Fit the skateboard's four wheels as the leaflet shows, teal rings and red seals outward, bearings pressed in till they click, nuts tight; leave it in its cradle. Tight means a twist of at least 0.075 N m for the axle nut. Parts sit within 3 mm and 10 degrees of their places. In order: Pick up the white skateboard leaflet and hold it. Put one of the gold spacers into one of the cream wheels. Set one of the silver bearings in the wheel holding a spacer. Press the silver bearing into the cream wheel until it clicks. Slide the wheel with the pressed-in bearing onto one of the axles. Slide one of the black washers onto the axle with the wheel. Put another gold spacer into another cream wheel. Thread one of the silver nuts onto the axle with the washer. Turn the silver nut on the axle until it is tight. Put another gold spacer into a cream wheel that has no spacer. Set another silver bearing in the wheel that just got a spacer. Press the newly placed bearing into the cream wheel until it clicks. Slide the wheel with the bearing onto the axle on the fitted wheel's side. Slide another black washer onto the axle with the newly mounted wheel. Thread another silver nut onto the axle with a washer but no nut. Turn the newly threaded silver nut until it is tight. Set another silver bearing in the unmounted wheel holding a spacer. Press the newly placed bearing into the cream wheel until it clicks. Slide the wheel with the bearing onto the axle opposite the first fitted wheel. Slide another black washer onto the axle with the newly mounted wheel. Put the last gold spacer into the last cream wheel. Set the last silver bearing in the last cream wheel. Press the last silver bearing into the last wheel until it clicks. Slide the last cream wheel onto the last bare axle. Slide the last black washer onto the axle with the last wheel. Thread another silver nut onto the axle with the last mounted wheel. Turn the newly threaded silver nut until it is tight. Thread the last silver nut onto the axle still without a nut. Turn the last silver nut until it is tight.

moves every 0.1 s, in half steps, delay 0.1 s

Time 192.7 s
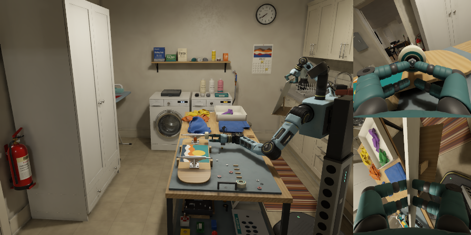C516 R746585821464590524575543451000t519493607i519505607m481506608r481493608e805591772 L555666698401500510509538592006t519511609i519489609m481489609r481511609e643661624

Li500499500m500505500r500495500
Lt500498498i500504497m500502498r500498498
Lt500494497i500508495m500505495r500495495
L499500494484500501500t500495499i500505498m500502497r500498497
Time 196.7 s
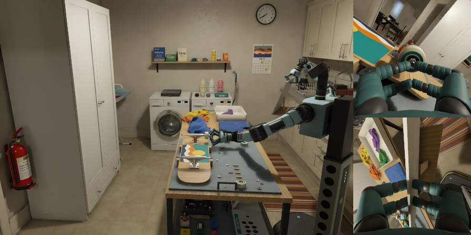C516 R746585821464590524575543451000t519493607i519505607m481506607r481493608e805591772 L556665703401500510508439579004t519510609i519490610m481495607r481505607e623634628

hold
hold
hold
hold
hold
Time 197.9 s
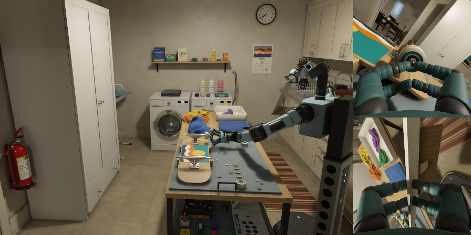C516 R746585821464590524575543451000t519493607i519505607m481506607r481493608e805591772 L556665703400500510508439579005t519511610i519490610m481494607r481506606e623634628

Lt500511500i500490500m500487501r500513501
Lt500508500m500488502r500512502
hold
L502498497
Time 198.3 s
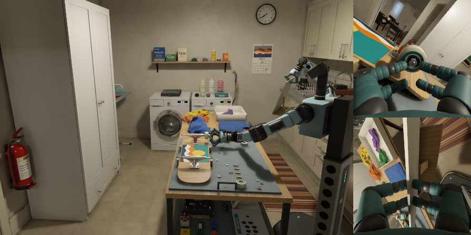C516 R746585821464590524575543451000t519493607i519505607m481506607r481493608e805591772 L556665703400500510508439579021t519519610i519482610m481483608r481517608e623634628

L514498495501500498500m500499501
L531500495501500496500t500499500r500500501
L546502494501498486500
L553504491502496470500
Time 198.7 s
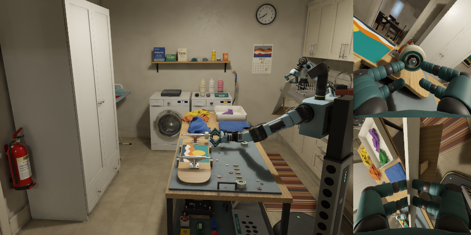C516 R746585821464590524575543451000t519493607i519505607m481506607r481493608e805591772 L558665703401501510508439579025t519521610i519480610m481479609r481521609e623634627

L549506491501494454500m500501500r500499500
L539508491502492442500
L533508492501492437500
L530508492504490434500
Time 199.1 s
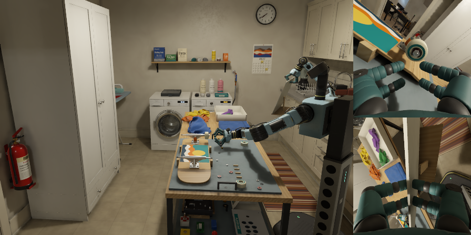C516 R746585821464590524575543451000t519493607i519505607m481506607r481493608e805591772 L566667701404526507489439578024t519520609i519480610m481480609r481520609e622630624

L530508492504490434500
L529508494504492434500
L529510494504492434500
L527508493504492434500
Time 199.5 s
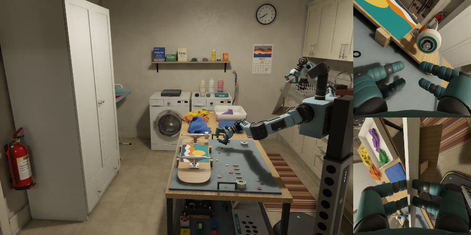C516 R746585821464590524575543451000t519493607i519505607m481506607r481493608e805591772 L571669700419559503464447576024t519520609i519480610m481480609r481520609e621627623

L529510491502492432500
L529510491502492432500
L527510493502492432500
L527510493504492434500
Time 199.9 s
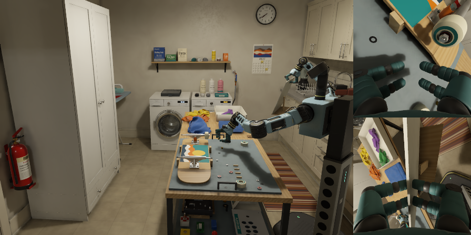C516 R746585821464590524575543451000t519493607i519505607m481506607r481493608e805591772 L576672699442582501445461574024t519520609i519480610m481480609r481520609e621625623

L527512493504492434500
L527510493504492434500
L525510493503492441500
L522508494503494451500
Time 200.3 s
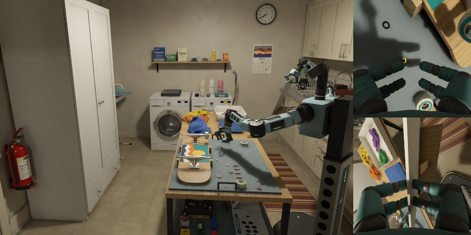C516 R746585821464590524575543451000t519493607i519505607m481506607r481493608e805591772 L581674698481598500430487570024t519520609i519480610m481480609r481520609e620625628

Rm500487489r500516481 L515506493503496465500
hold
hold
hold
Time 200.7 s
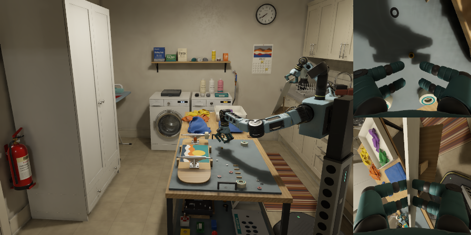C516 R746585821464590524575543451000t519493607i519505607m481506607r481493608e805591772 L584675698500600501427500569024t519520609i519480610m481480609r481520609e620626630

hold
L501520498499500502500t500498499i500503499m500502500r500498500
L500540497t500497498i500505497m500504498r500496498
L500554497t500496500i500505500m500504500r500496500
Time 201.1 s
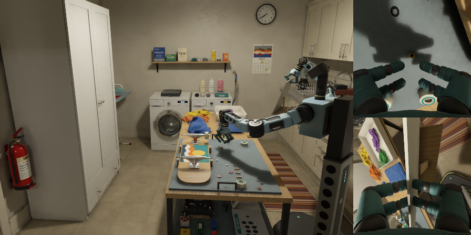C516 R746585820464590524575543451000t519493607i519505607m481506607r481493608e805591772 L584677698500600500427500569022t519519609i519481609m481481609r481519609e620626630

L500552497t500497499i500504498m500504498r500495498
L501536498t500498501i500501501m500502501r500498501
Lt500497498i500504498m500505498r500495498
Lt500500501i500500501m500500501r500500501
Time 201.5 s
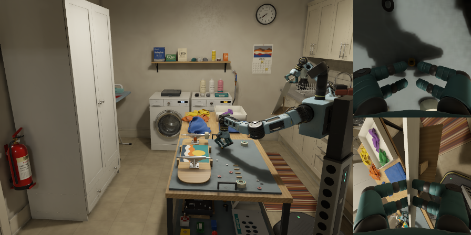C516 R746585821464590524575543451000t519493607i519505607m481506607r481493608e805591772 L584685698500600500427500569014t519515608i519485608m481485608r481515608e621629630

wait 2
Lt500495500i500504501m500504501r500496501
L502498497t500495500
Lt500495500i500505500r500495500
Lt500495500i500505500m500505500r500495500
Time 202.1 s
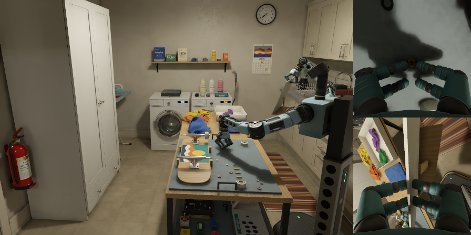C516 R746585821464590524575543451000t519493607i519505607m481506607r481493608e805591772 L584685698500600500427500569008t519512609i519487609m481488609r481512609e621629630

Lt500501500i500501500m500505500r500495500
Lt500501500i500499500m500505500r500495500
Lt500499500i500501500m500501500r500499500
L500500497t500496499i500504498m500502498r500498498
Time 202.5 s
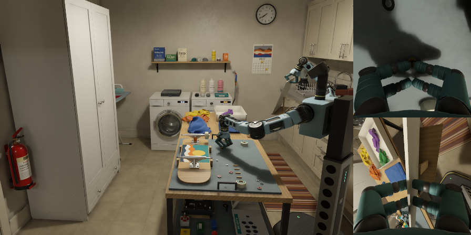C516 R746585821464590524575543451000t519493607i519505607m481506607r481493608e805591772 L584685698500600500427500569005t519511609i519490609m481493609r481507609e621629630

Lt500496498i500505497m500502497r500498497
Lt500496498m500503497r500497497
Li500506496m500503497r500497497
L500498497t500496497i500507496m500504497r500496497
hold
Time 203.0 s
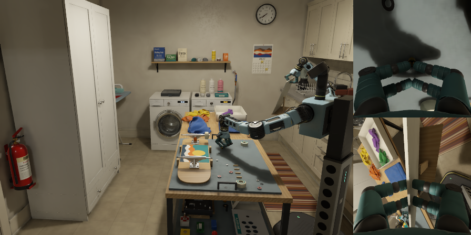C516 R746585821464590524575543451000t519493607i519505607m481506607r481493608e805591772 L584685698500600500427500569003t519509609i519490609m481494608r481506608e621629630

Lt500495497i500508495m500505497r500495497
L501496498
Lt500494496i500509494m500506496r500494496
hold
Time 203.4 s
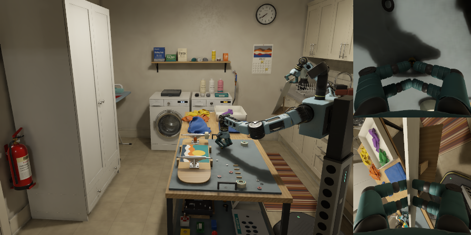C516 R746585821464590524575543451000t519493607i519505607m481506607r481493608e805591772 L584684698500600500427500569002t519509609i519490609m481494607r481506607e621629630

L504494498
L510480500
L520464502i500509493
L543458512
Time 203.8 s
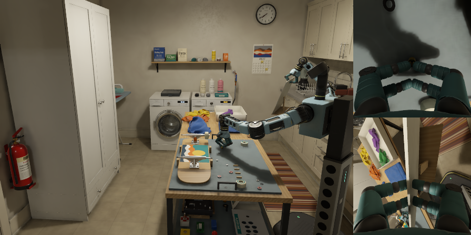C516 R746585821464590524575543451000t519493607i519505607m481506607r481493608e805591772 L584683698500600500427500569002t519508609i519490610m481494607r481506607e621629630

L568460519
L585468526
L592470527498498499500e498496506
L593472528
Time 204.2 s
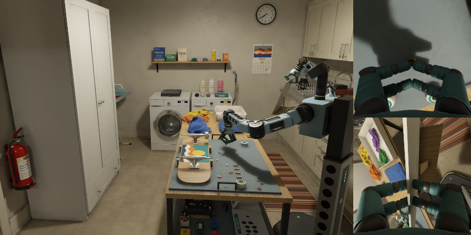C516 R746585820464590524575543451000t519493607i519505607m481506607r481493608e805591772 L595677701499600500427499569002t519508609i519490610m481494607r481506607e620628629

L595472529
L596474527500500497500
L596472527
L595472529
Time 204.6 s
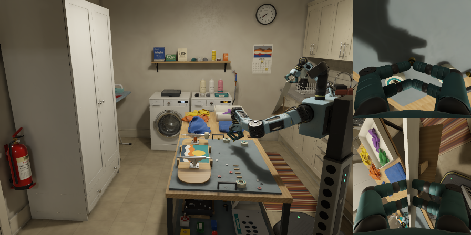C516 R746585821464590524575543451000t519493607i519505607m481506607r481493608e805591772 L610672706499600500427499568002t519508609i519490610m481494607r481506607e620628631

L592472527
L580478523
L563482518
L539488511
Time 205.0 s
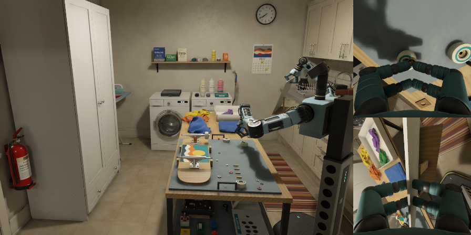C516 R746585821464590524575543451000t519493607i519505607m481506607r481493608e805591772 L624668710499600500427500568002t519508609i519490610m481494607r481506607e620629636

L519494504
hold
hold
hold
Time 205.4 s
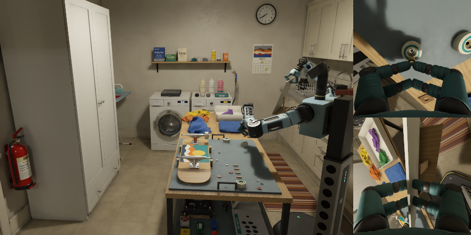C516 R746585821464590524575543451000t519493607i519505607m481506607r481493608e805591772 L628667712500600499427500568002t519508609i519490610m481494607r481506607e621629637

L500512497
L498528496
L499546494
L499556494503502500500
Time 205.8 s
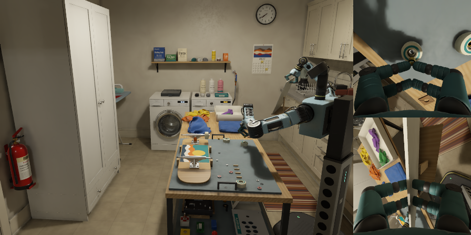C516 R746585821464590524575543451000t519493607i519505607m481506607r481493608e805591772 L628671712500600499427500568002t519508609i519490610m481494607r481506607e621630637

L499552494
L499544494
L501526496
hold
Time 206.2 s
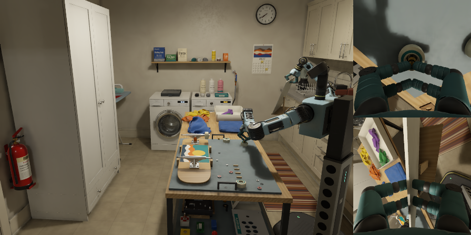C516 R746585821464590524575543451000t519493607i519505607m481506607r481493608e805591772 L628678711500600500427500569002t519508609i519490610m481494607r481506607e622633635

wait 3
L500500497
L500502500
L500504500t500495497i500510492
L501506498
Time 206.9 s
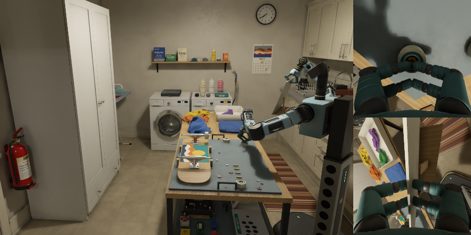C516 R746585821464590524575543451000t519493607i519505607m481506607r481493608e805591772 L628679711500600500427500569002t519508609i519490610m481494607r481506607e622633635

L500506497
hold
L500502497
hold
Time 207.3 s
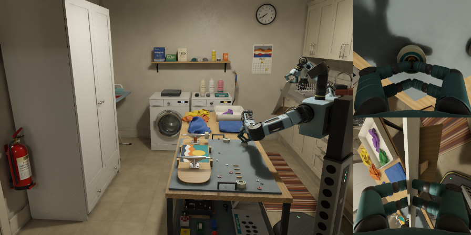C516 R746585821464590524575543451000t519493607i519505607m481506607r481493608e805591772 L628680711500600501427500569002t519509609i519490609m481494607r481506607e622633635

hold
Lt500497498i500505496m500503498r500497498
Lt500500501i500501500m500499500r500499500
Lt500502500i500498500m500498500r500502500
Lt500505500i500495500m500496500r500504500
Lt500512500i500489500m500490500r500512500
Lt500514500i500486500m500489501r500512501
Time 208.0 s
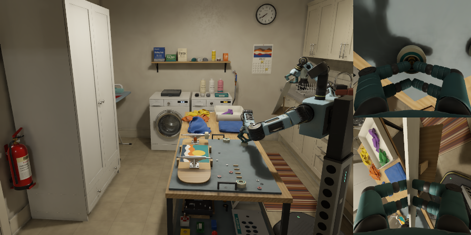C516 R746585821464590524575543451000t519493607i519505607m481506607r481493608e805591772 L628680711500600500427500569006t519510608i519489609m481491608r481508608e622633635

Lt500514501i500486500r500510501
Lt500510501i500488501m500494501
Li500491501
Lt500500501
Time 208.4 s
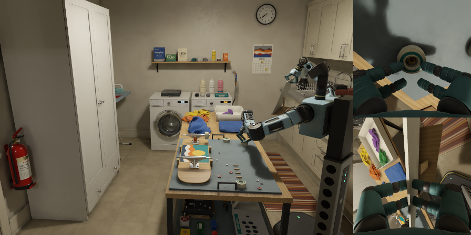C516 R746585821464590524575543451000t519493607i519505607m481506607r481493608e805591772 L628680711500600500427500569032t519525609i519477607m481481609r481519609e622633635

Lt500496500i500495502r500501500
Li500495503
Li500496503
Lt500499500i500499502m500501500r500499500
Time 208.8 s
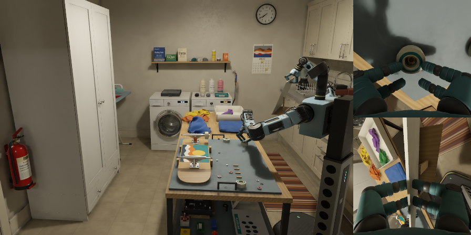C516 R746585821464590524575543451000t519493607i519505607m481506607r481493608e805591772 L628680712500600500428500569030t519522609i519476608m481480609r481520609e622633635

Lt500498499i500504500m500505498r500495498
hold
Lt500497498i500504499
Li500503500m500503499r500497499
Lt500497499
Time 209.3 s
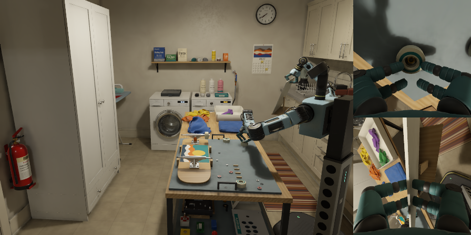C516 R746585821464590524575543451000t519493607i519505607m481506607r481493608e805591772 L628680712500600500428500569026t519522609i519480607m481484607r481516607e622633635

L501496496i500502500
L501488496t500497500r500499500
L501476496
L501470498t500501501i500498502m500494502r500506502
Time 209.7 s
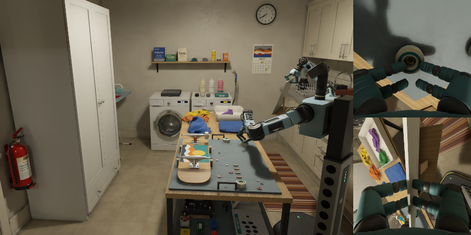C516 R746585821464590524575543451000t519493607i519505607m481506607r481493608e805591772 L628679711500600500428500569021t519519608i519482607m481486607r481514607e622633635

L501466498
L501472498t500502501
hold
hold
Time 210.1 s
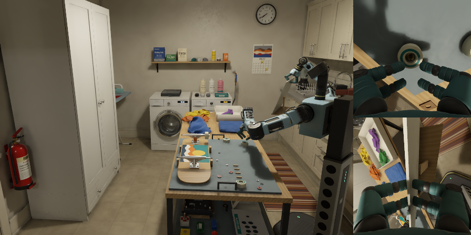C516 R746585821464590524575543451000t519493607i519505607m481506607r481493608e805591772 L628674711500600501427500569024t519520609i519480609m481481609r481519609e621631635

hold
hold
L482498487500492500500
L463496476500484500500
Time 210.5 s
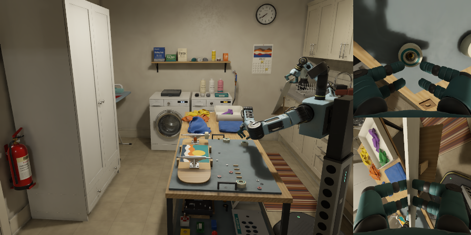C516 R746585821464590524575543451000t519493607i519505607m481506607r481493608e805591772 L627674711500600500427500568024t519520609i519480609m481480609r481520609e621631635

L441494462500472500500
L428492453500466500500
L420492447500462500500
L417492445500462500500
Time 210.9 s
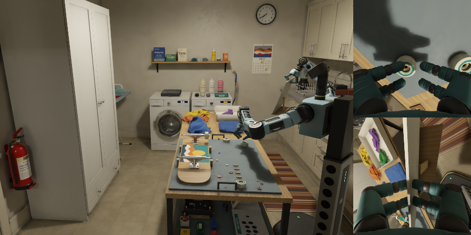C516 R746585821464590524575543451000t519493607i519505607m481506607r481493608e805591772 L617673705500600500416500555024t519520609i519480609m481480609r481520609e621629629

L415492446499460502500
L415490446499460502500
L415490446499460502500
Rt500510491i500487489m500487490r500516482 L415490446500460500500
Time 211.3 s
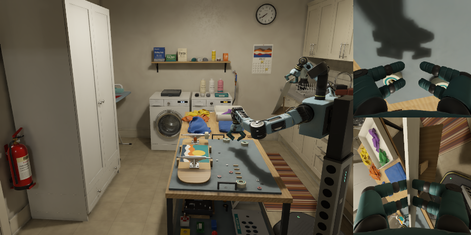C516 R746585821464590524575543451000t519493607i519505607m481506607r481493608e805591772 L603671697500600500406500535024t519520609i519480609m481480609r481520609e621626622

L415492446500462500500
L415492446499462502500
L415492446499462502500
L419490449499462502500
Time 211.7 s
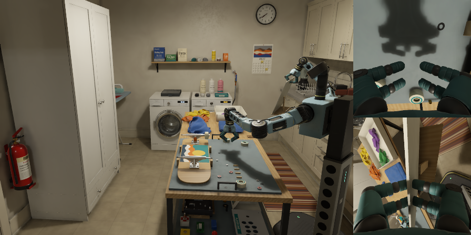C516 R746585820464590524575543451000t519493607i519506607m481506607r481493608e805591772 L590670689501600500401501516024t519520609i519480609m481480609r481520609e621624620

L431492455499466502500
L447494464499474502500
L468496477499484502500
hold
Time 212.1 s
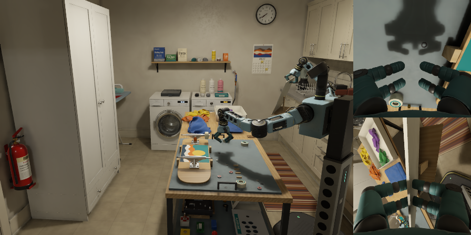C516 R746585820464590524575543451000t519493607i519506607m481506607r481493608e805591772 L578669682501600500400501497024t519520609i519480609m481480609r481520609e621623619

hold
hold
hold
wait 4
B500501504
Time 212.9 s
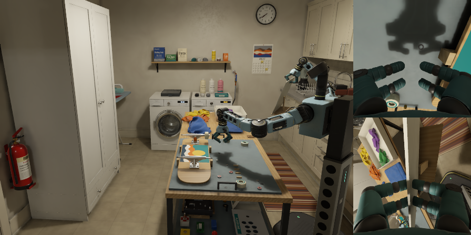C516 R746585820464590524575543451000t519493607i519506607m481506607r481493608e805591772 L578669682500600499400500496024t519520609i519480609m481480609r481520609e621623619

B499505516
B497510533
B496514549
L496502492 B495517561
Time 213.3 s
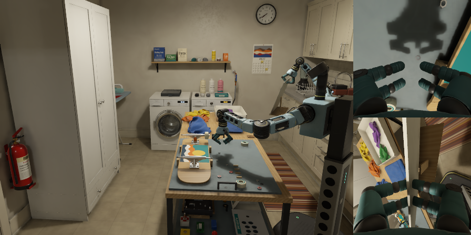C516 R731586818462590520579543457000t519493607i519505607m481506607r481493608e794591774 L575669666500600499401500488024t519520609i519480609m481480609r481520609e623623607

B494520569
B493521572
B494520569
B494518561
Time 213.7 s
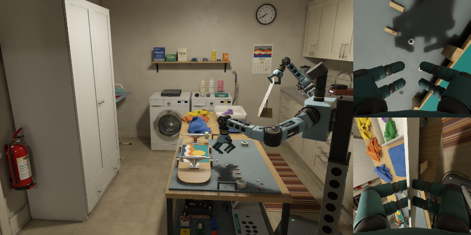C516 R695585804459590513586543474000t519493607i519505607m481506607r481493608e766591774 L572669625501600500405500469024t519520609i519480609m481480609r481520609e631623577

B496514549
B497510534
B499504516
hold
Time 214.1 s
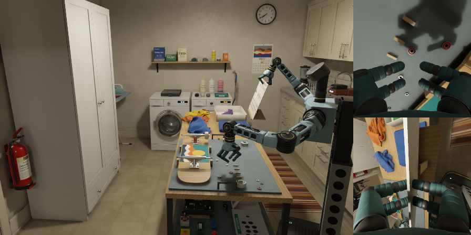C516 R678585794458590509589543483000t519493607i519505607m481506607r481493608e752591772 L574670603501600500409501459024t519520609i519480609m481480609r481520609e638623562

hold
hold
hold
hold
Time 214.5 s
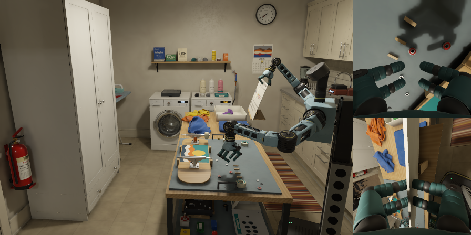C516 R679585796457590508588543482000t519493607i519505607m481506607r481493608e752591773 L575669604500600499409500459024t519520609i519480609m481480609r481520609e638623562

hold
hold
hold
L503512500
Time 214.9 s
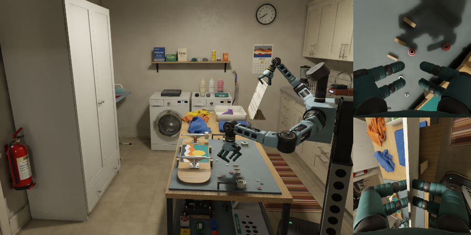C516 R679585795457590508588543483000t519493607i519505607m481506607r481493608e752591773 L575669604501600499409500459024t519520609i519480609m481480609r481520609e638623562

L502528497
L504538495502500501500
L504536495
L505524496
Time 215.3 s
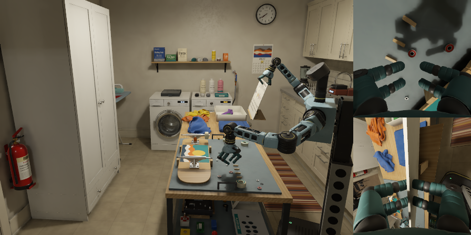C516 R679585795458590508588543483000t519493607i519505607m481506607r481493608e752591773 L575674604500600500409500459024t519520609i519480609m481480609r481520609e638623562

hold
hold
L501500498
hold
hold
